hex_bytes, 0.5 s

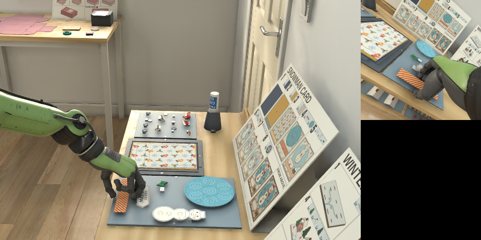R -128 631 846, 4 100 1, 100 -4 -1, 36, tips 15 21 124, 23 73 125, 6 72 125, -10 40 66. Base. Camera 645, 1 45 89, 100 -2 0

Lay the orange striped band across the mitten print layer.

800800800800800800B367FF8298017FC7C67F88007B88038008007F4800800800
